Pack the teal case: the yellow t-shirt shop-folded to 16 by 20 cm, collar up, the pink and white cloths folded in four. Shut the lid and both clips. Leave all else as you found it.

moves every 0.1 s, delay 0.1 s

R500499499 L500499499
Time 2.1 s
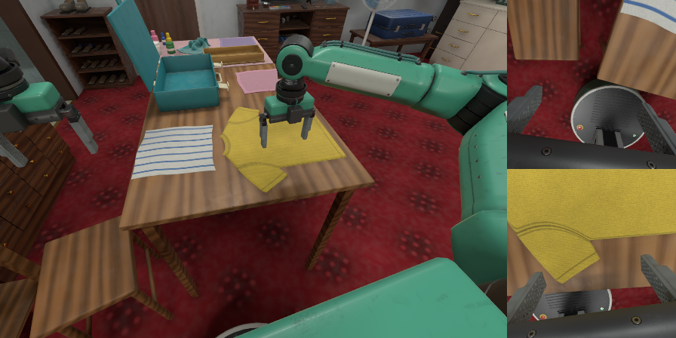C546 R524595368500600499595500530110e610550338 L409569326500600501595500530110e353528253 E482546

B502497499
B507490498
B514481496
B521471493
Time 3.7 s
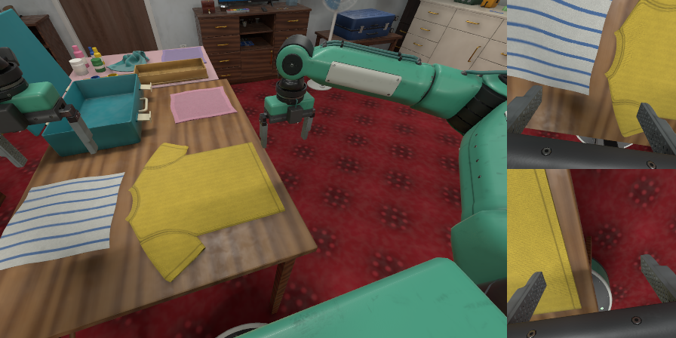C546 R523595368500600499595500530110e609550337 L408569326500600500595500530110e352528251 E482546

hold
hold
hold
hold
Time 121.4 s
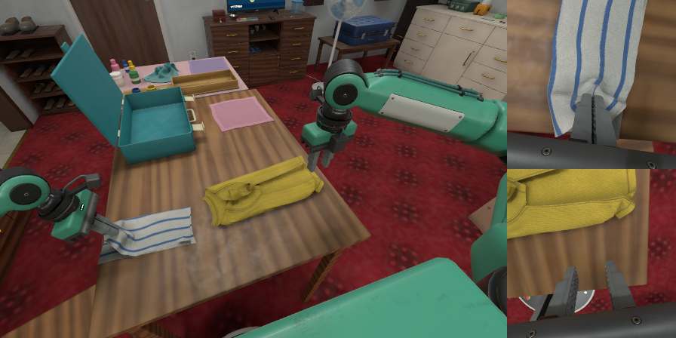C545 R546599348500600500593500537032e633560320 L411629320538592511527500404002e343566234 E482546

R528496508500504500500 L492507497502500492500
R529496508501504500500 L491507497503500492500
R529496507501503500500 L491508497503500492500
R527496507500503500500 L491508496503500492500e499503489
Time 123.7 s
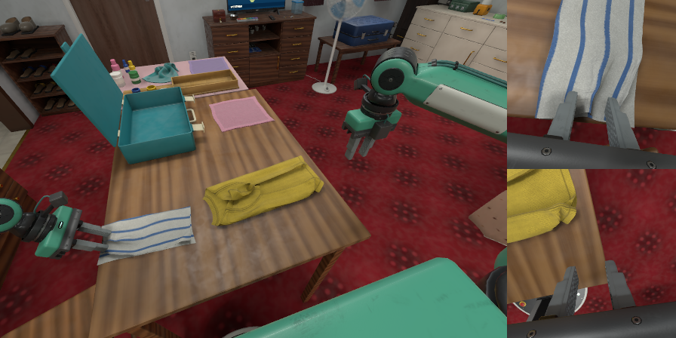C545 R569596355500600500596500528032e645558305 L403638318559579516527500404033e342570223 E482546

L500500499500500500513
L500499499
L500498499501500500509
L500495499
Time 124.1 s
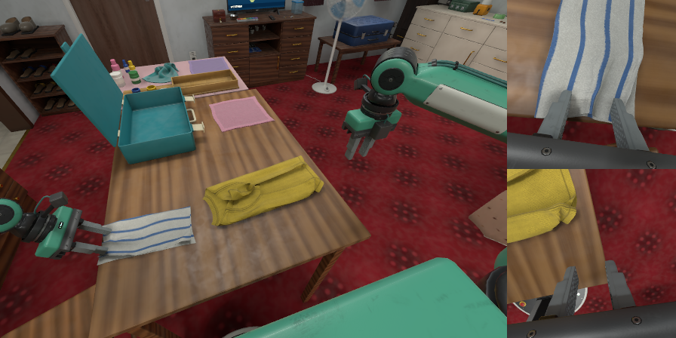C545 R569596355501600500596500528032e645558305 L403638317559579516527500404054e342570223 E482546

L501493499500500501500
L502491500499500503500
L504490501498500505500
L508491502498500507500
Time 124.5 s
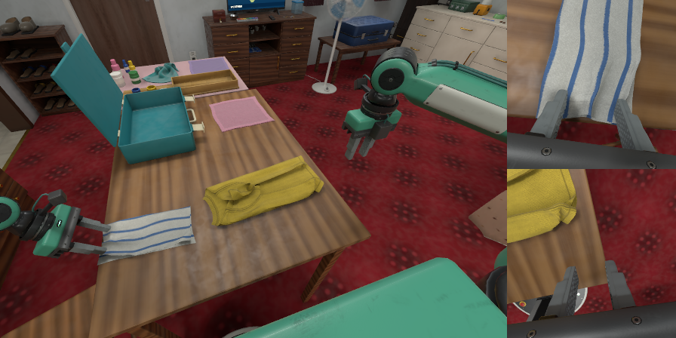C545 R569596355501600500596500528032e645558305 L403635318556581516527500404055e341569224 E482546

L512493502498500509500
L514497502498500509500
L516500503498500507500
L515503503498500505500
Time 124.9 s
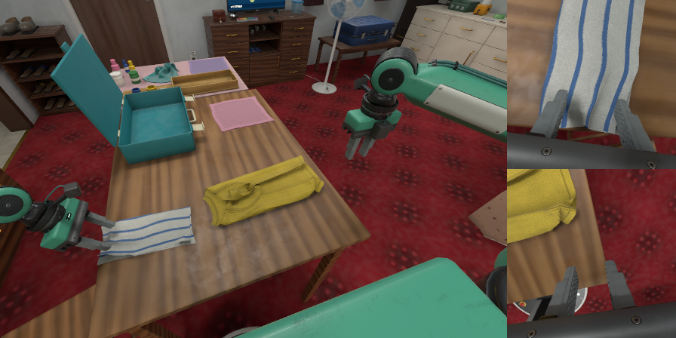C545 R569596355501600500596500528032e645558305 L408633319546588514527501404055e342568231 E482546

L513504502499500504500
L507503501
hold
hold
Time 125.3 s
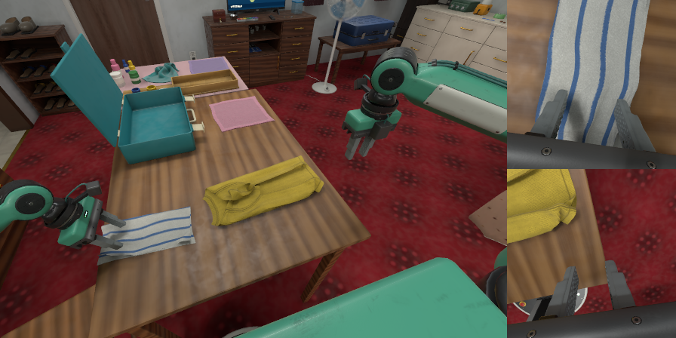C545 R569596355500600500596500528032e645558304 L413635320542590512527501404055e343568234 E482546

hold
hold
hold
L500500499
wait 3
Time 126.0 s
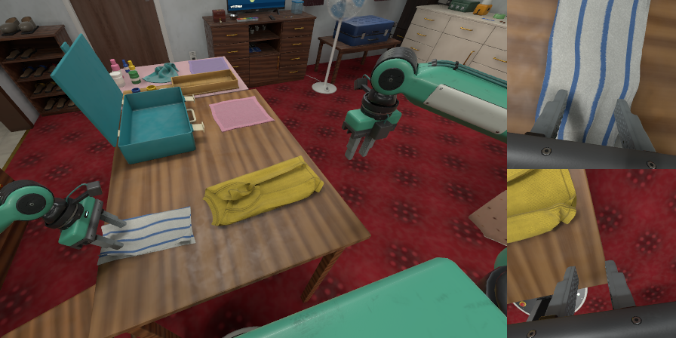C545 R569596355500600500596500528032e645558304 L413635320542590512527501404055e343568234 E482546

L500502499
L500505500
L501506500499500500500
L501505499
L500503499
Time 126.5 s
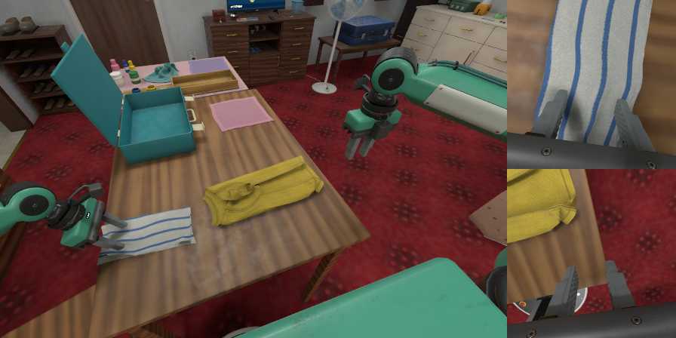C545 R569596355500600500596500528032e645558304 L413637320542590512527500404055e343569235 E482546

hold
hold
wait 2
L501500499
L501501499
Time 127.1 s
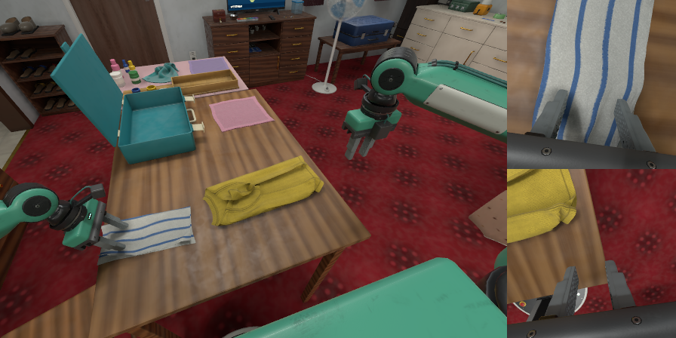C545 R569596355500600500596500528032e645558304 L413638320542590512527500404055e343570235 E482546

L500501499
L500501499
L500501499
L500501499
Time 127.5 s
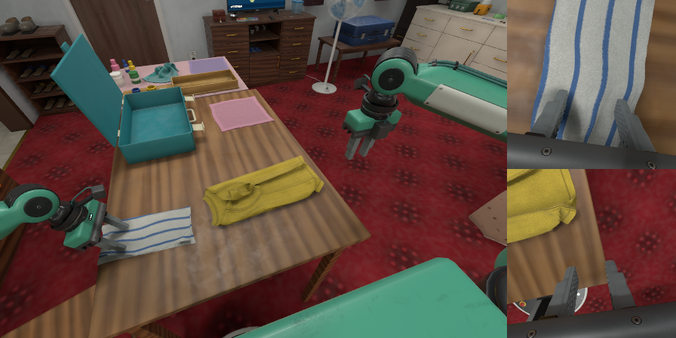C545 R569596355500600500596500528032e645558304 L413638320542590511527500404055e343570235 E482546

L500501499
L499501499
L496501498
L494501498
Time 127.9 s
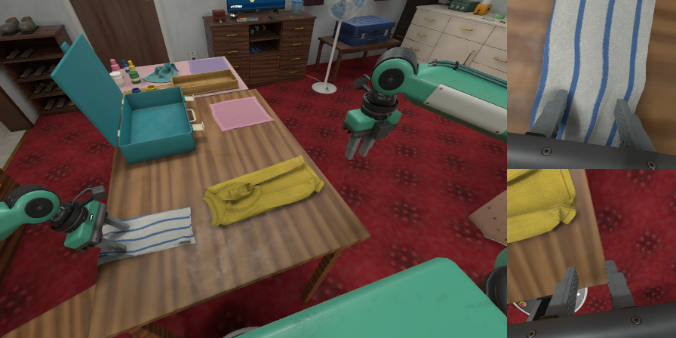C545 R569596355500600500596500528032e645558304 L412639320542590512527500404055e343570235 E482546

L493501497
L492501497
L492501497
L493501497
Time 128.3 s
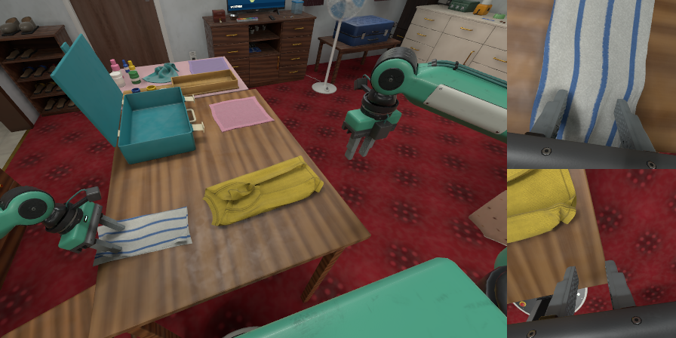C545 R569596355500600500596500528032e645558305 L409639319542590512527500404055e343570233 E482546

L493501497
L495501497
hold
hold
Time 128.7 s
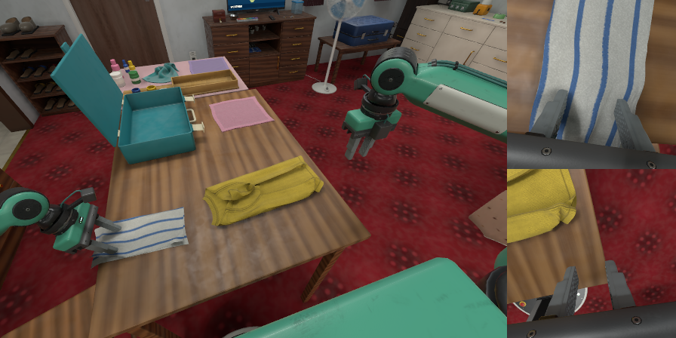C545 R569596355500600500596500528032e645558305 L408639319542590512527500404055e343570232 E482546

hold
L498496499499497499500
L497492498498495498500
L496488498498493498500
L497487499498492497500
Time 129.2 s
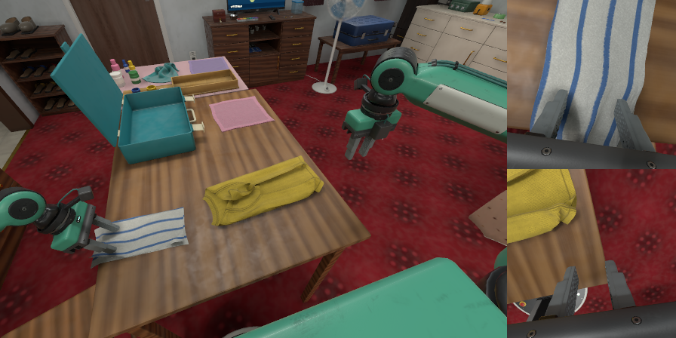C545 R569596355500600500596500528032e645558304 L407637318543589512532498405055e342569230 E482546

L496487499497491497500
L495488499496490496500
L494492498495490495500
L492496497494491494500
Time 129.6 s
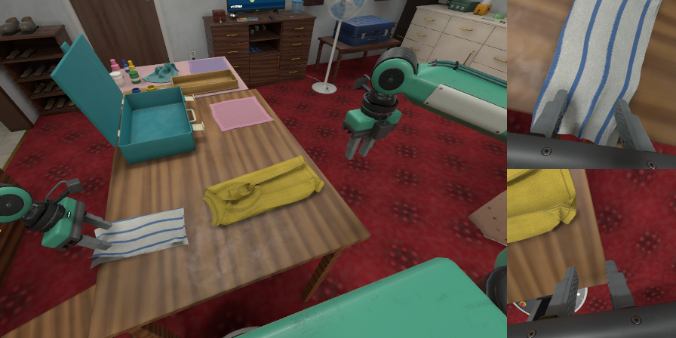C545 R569596355500600500596500528032e645558305 L405632318546588514545491411055e342568227 E482546

L490498496492491492500
L488499495491491491500
L486499494490492491500
L484499494489492490497
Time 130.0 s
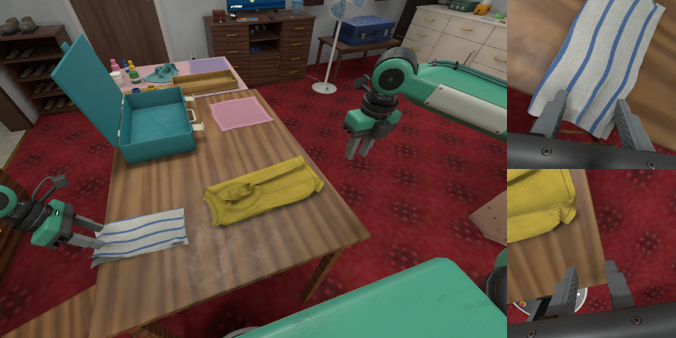C545 R569596355500600500596500528032e645558305 L399631317556582509555472421055e341568224 E482546

L482499494489491489500
L481499493489491489500
L482499493489491490500
L483500494488490490500
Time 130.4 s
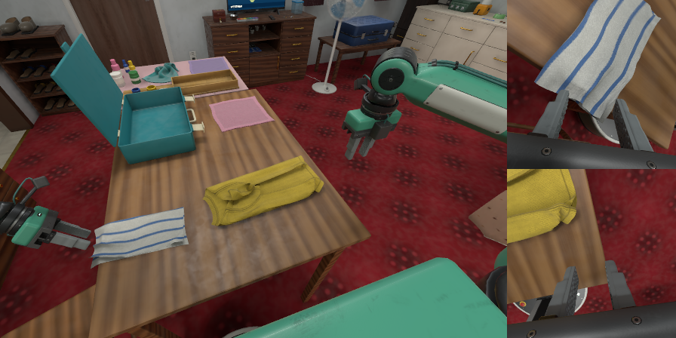C545 R569596355500600500596500528032e645558305 L392631314566575505558453433052e341569222 E482546

L485500495488490489500e500500501
L488500496488490489497
L493499497488490489500
L497500498489490489500
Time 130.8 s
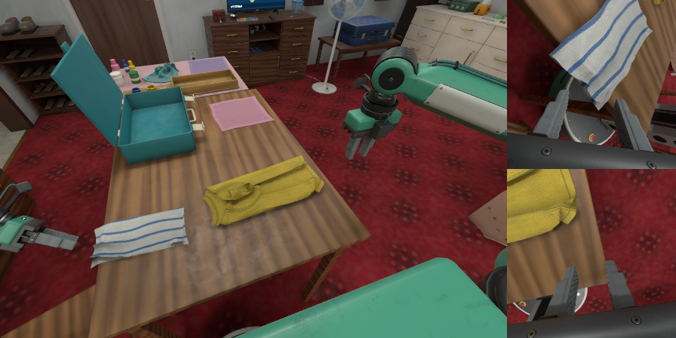C545 R569596355501600500596500528032e645558305 L386631313577563503557433453049e341570222 E482546

L500501499490490489500
L501502500491489488500
L502503500493489488500
L502505500493489489500
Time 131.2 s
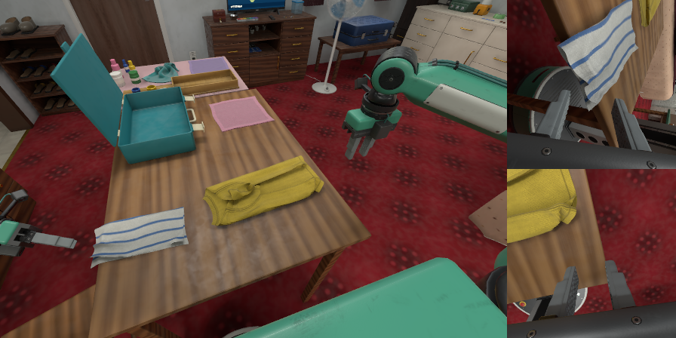C545 R569596355500600500596500528032e645558305 L386632313587548509548416474049e342573221 E482546

L503506500493489490500
L503506500493490490500
L503507500493491491500
L503507500494491491500e502511496
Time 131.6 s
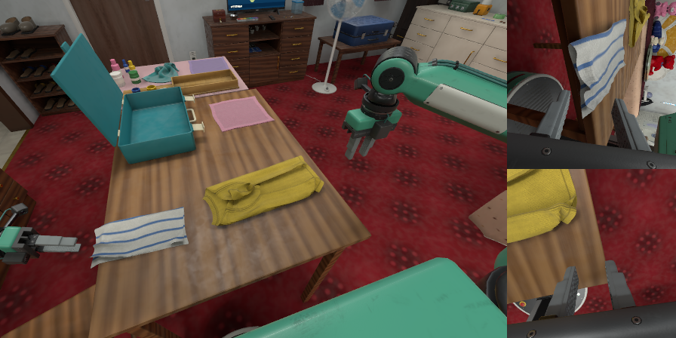C545 R569596355500600500596500528032e645558305 L387635313591537516539409488049e342576220 E482546

L503507500495492492500e503514494
L503507499495492493500e503514494
L504506499495493493500e503513494
L503505499496494494500e503513495
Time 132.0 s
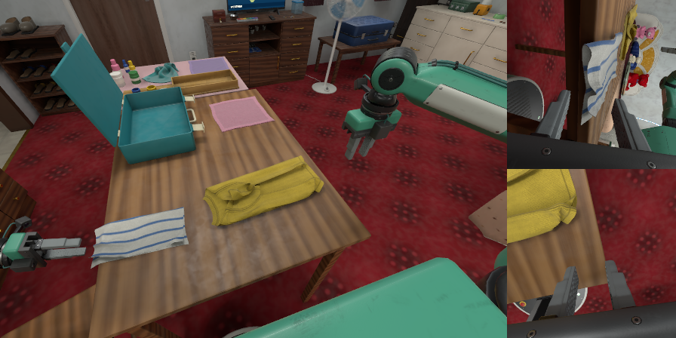C545 R569596355501600500596500528032e645558305 L388639313593528525529404500049e343581217 E482546

L503505500496495495500e503511496
L502504500497495496500e502508497
hold
L501500499500499499500
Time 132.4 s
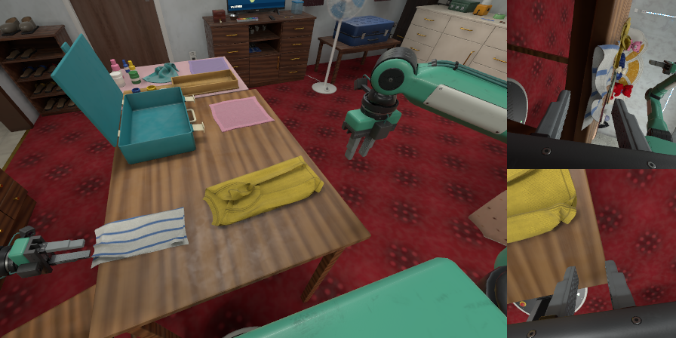C545 R569596355501600500596500528032e645558305 L389641314592523531521403507049e344584215 E482546

hold
hold
L503498500
L506498501e502506500
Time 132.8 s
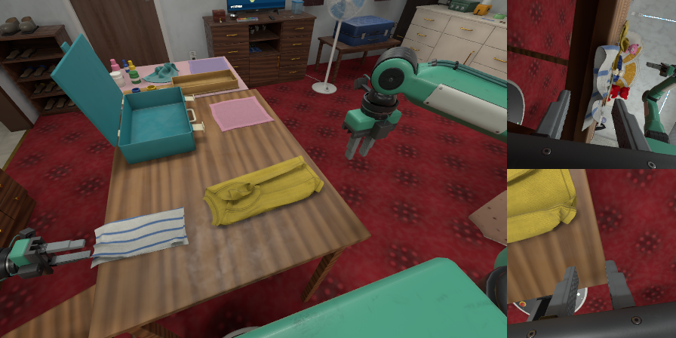C545 R569596355501600500596500528032e645558305 L389641314592522531521402507049e344584215 E482546

L509498501
L511498501500500500497
L511497502500500500497e502507500
L510497502
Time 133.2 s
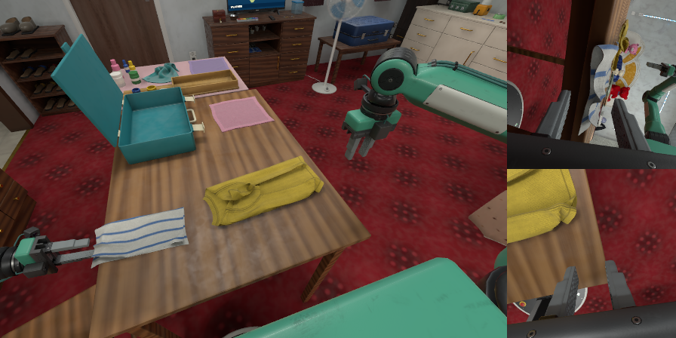C545 R569597355501600500596500528032e645558305 L393640314592522531521402507046e345587214 E482546

L509498501
L507498501
Le502506499
hold
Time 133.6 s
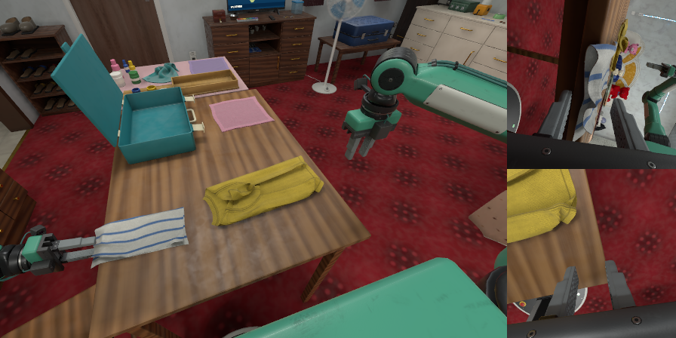C545 R569596355501600500596500528032e645558305 L396640315593522531521402507046e345588214 E482546

hold
hold
L500499499500500500491
hold
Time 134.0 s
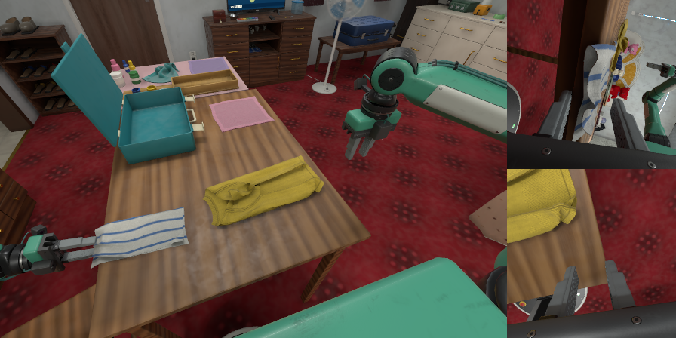C545 R569596355501600500596500528032e645558305 L396640315593522531521402507040e345589213 E482546

hold
hold
L501499500500500500491
hold
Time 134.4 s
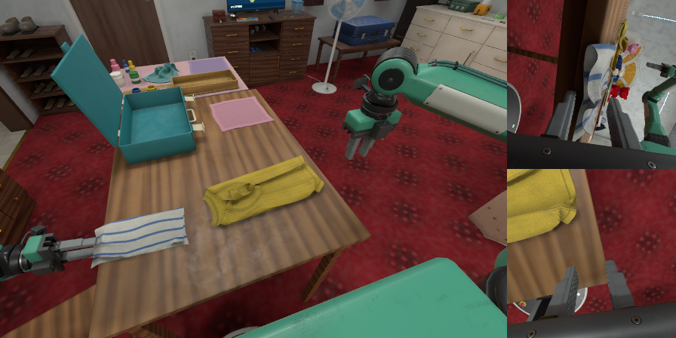C545 R569596355501600500596500528032e645558305 L396640315593522531521402508028e345589213 E482546

hold
L500499499501500500491
hold
L500499499500500500500
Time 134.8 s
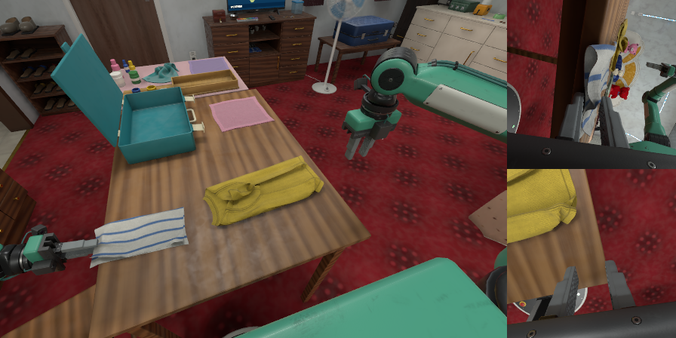C545 R569596355501600500596500528032e645558305 L396640315593522531521402507019e346589213 E482546

L500499499500500500492
hold
hold
hold
L500499499500500500497
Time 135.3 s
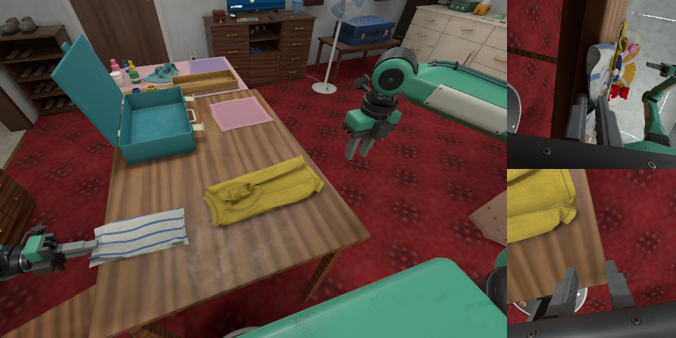C545 R569596355501600500596500528032e645558305 L396640315593522531521402507011e346589213 E482546

hold
hold
hold
L501500499500500500495
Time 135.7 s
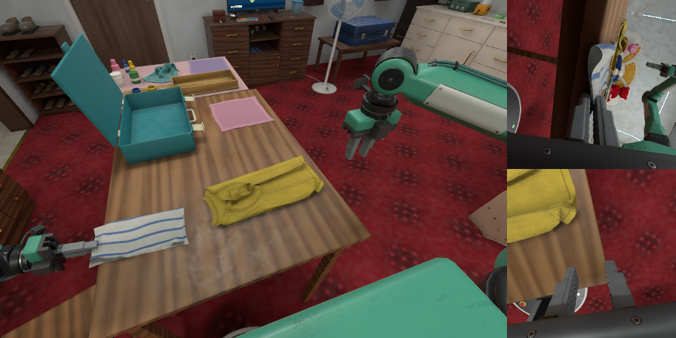C545 R569596355501600500596500528032e645558305 L396640315593522531521402507005e346589213 E482546

hold
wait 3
L500499500
hold
hold
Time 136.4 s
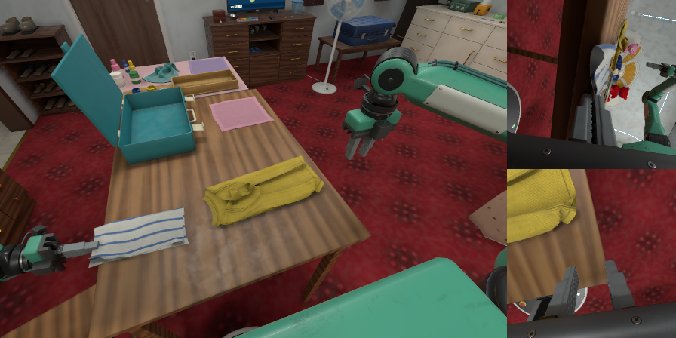C545 R569596355501600500596500528032e645558305 L396640315593522531521402507002e346589214 E482546

hold
L503496499499500503500
L505494500498500507500
L506492501498500509500
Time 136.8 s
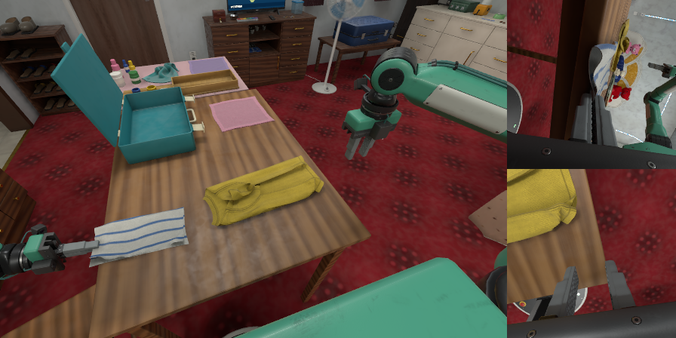C545 R569596355501600500596499528032e645558305 L398638316591528531527404509002e345587213 E482546

L507492501498501509500e499496499
L509491502498501508500
L509491502497500509500
L508490502497500511500
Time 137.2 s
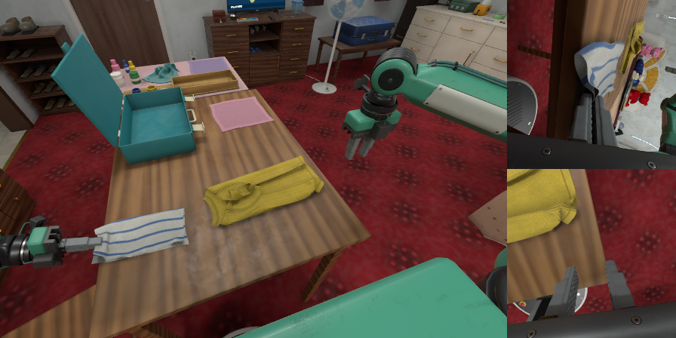C545 R569597355501600500596499528032e645558305 L401635317587540529538408512002e344584212 E482546

L508490501497500511500
L509490501497500511500
L509489501496501512500
L509489502496501513500
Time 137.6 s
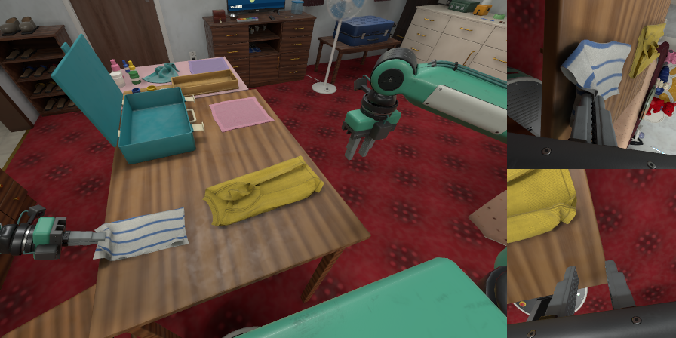C545 R569597355501600500596499528032e645558305 L405631317578558526555418517002e343580214 E482546

L510489502496501513500
L511488502496501513500
L511488501496501513500
L511487502496500514500
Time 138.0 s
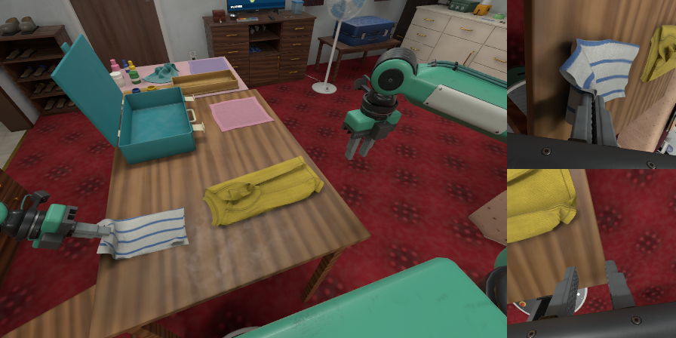C545 R569597355501600500596499528032e645558305 L409627318567571522568430520002e342577219 E482546

L511487502496500515500
L512487502496501515500
L512487502496501515500
L512487502496500515500e504493531
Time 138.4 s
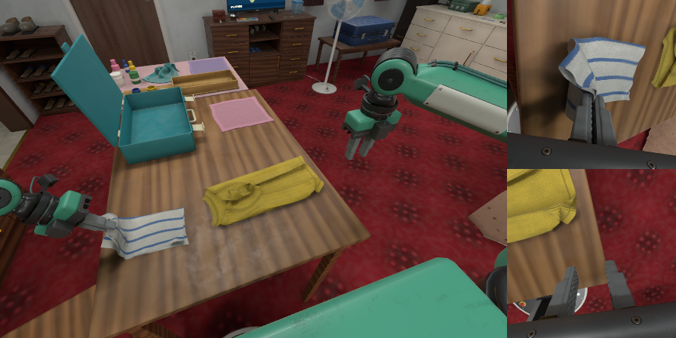C545 R569597355501600500596499528032e645558305 L414621320549585517582448524002e343575228 E482546

L512487502495500516500e505490535
L511488503495501516500
L512491503495501515500
L512495502496501515500
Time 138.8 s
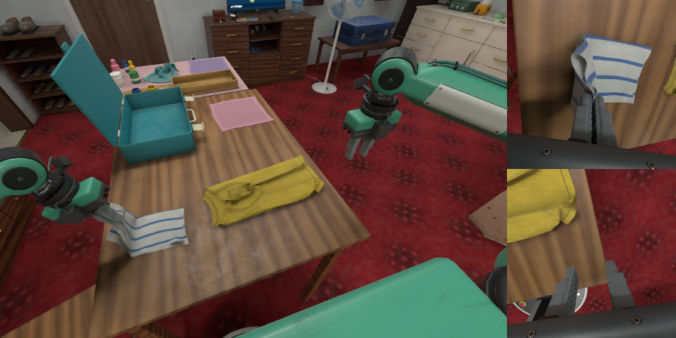C545 R569596355501600500596500528032e645558304 L419617321528596510592470526002e345571243 E482546

L512497502496500516500
L513500502495500516500
L513503502496501516500e517488540
L513506502496501516500
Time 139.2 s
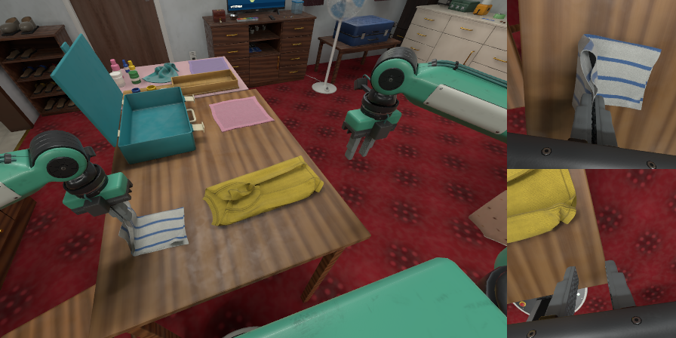C545 R569596355501600500596499528032e645558304 L424617322504600503596495527002e352567259 E482546

L512508502496500516500
L512509502495500515500
L512509502496501515500
L512509502496501515500e527491535
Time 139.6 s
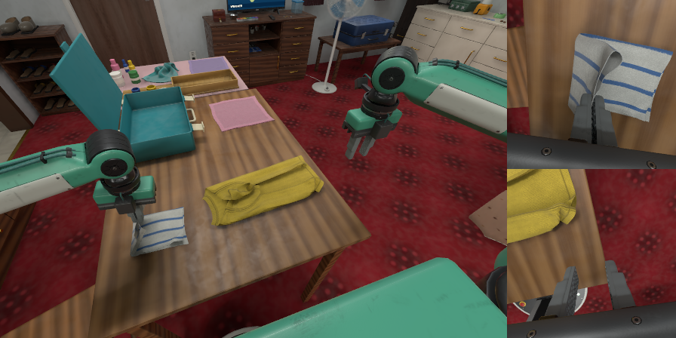C545 R569596355500600500596500528032e645558304 L429621324481598497595519526002e361566275 E482546

L512509502496500514500e528482534
L512509502496500514500e530480533
L511509502496501514500e533481532
Re499499502 L510507502496501513500e534481529
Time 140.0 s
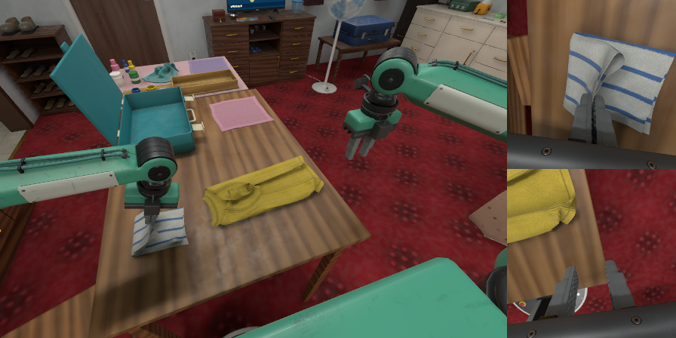C546 R569597355500600500596500528032e644558304 L435626325460591491588541523002e375558290 E482546

L510507502497500513500e535484527
L510507501497500512500e537483525
L509507501497500511500e536486522
L509507501497500511500e537486520
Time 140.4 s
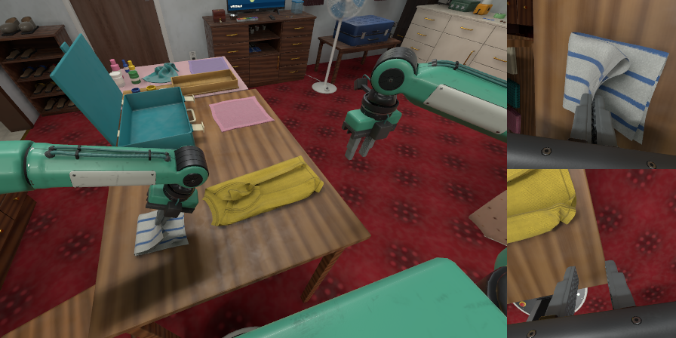C546 R569596355500600500596500528032e644558304 L439629326444582486579557521002e390550300 E482546

L509506501497500511500e539487519
L508506501497501511500e539491517
L508505502497501510500e534498514
L507506501497500508500e529502511
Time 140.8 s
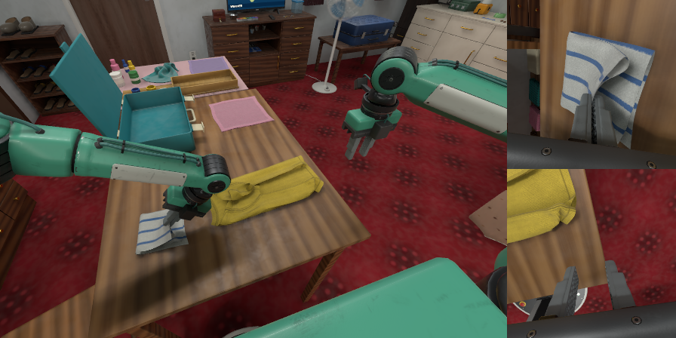C546 R569597355500600500596500528032e644558304 L443632327431571483569571517002e405547307 E482546

L507506501498500507500e527501509
L506505500e523500507
L505504500e515497504
L503502500500500500500
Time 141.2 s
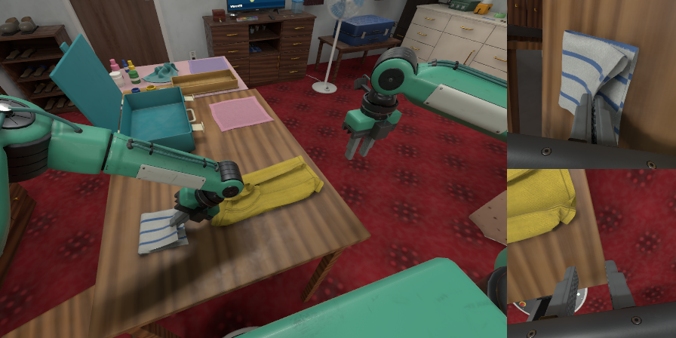C546 R569597355500600500596500528032e644558304 L446635328427566482564575516002e414546310 E482546

hold
hold
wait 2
L501499499500500500510
L503499500500500500513
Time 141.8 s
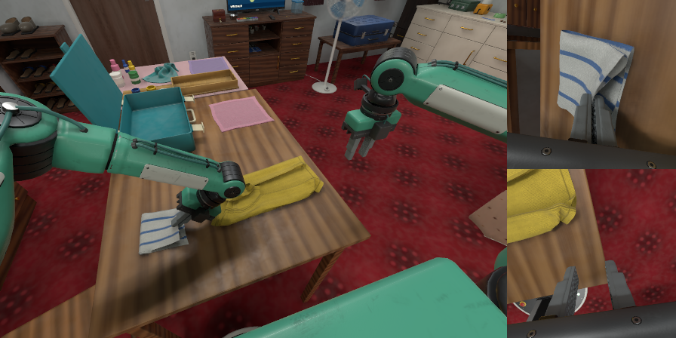C546 R569597355500600500596500528032e644558304 L446635328427566482564575516002e415546310 E482546

L503499500
L503498500501500500507
L505497500
L508496501500500500500
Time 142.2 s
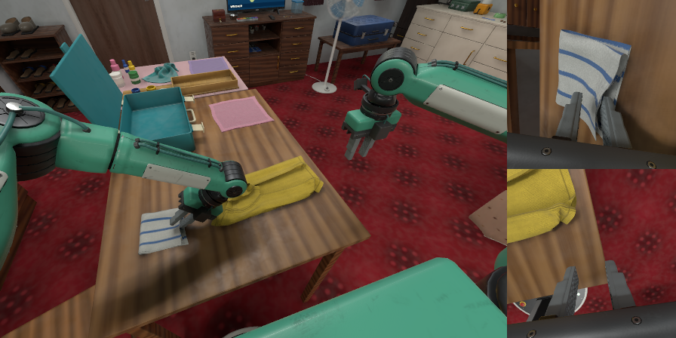C546 R569597355500600500596500528032e644558304 L448635328427566482564575516022e417546310 E482546

L511494502
L513491503
L514487503
L514484503500500499503e515487501
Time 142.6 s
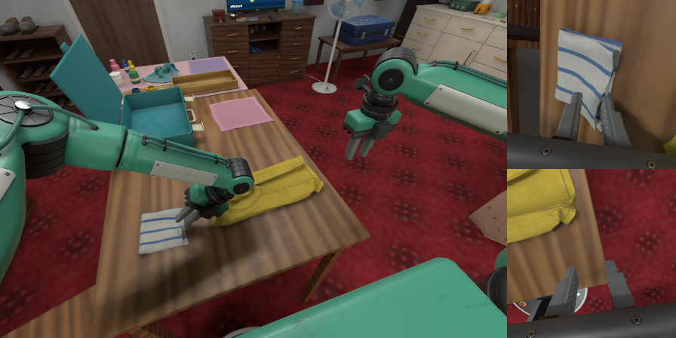C546 R569597355500600500596500528032e644558304 L453632330427566482564575516022e421546311 E482546

L510486501501500496500e507484499
L505488498502499493500
L502488495503499491500
L502486494504499489500
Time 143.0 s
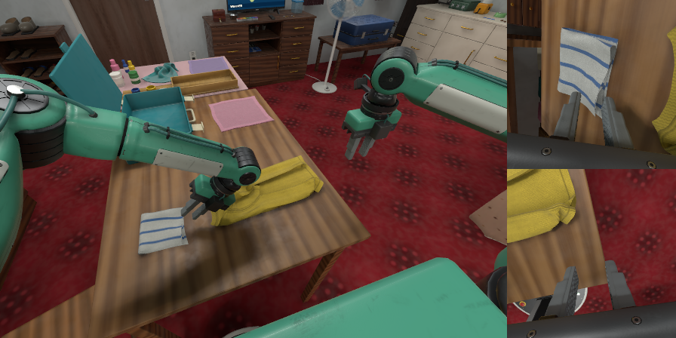C546 R569596355500600500596500528032e644558304 L457626330432571482569570518025e418539310 E482546

L503484493504499486500
L504482491504499484503
L504482489504499484500
L503481488505498484500
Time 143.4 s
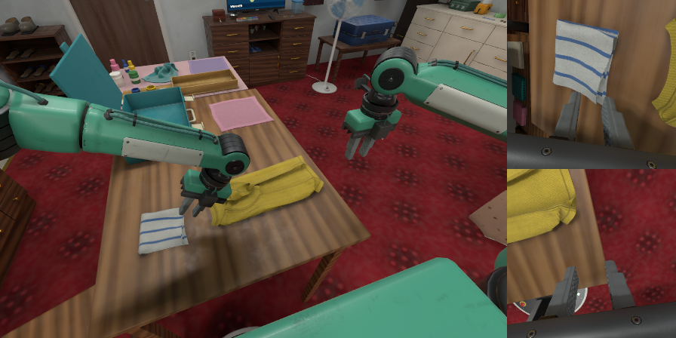C546 R569596355500600500596500528032e644558304 L459619327449585487582553522028e405534305 E482546

L500480485504499485500
L497480481503500487500e465488480
L492480476503500488500
L487480473503499488503
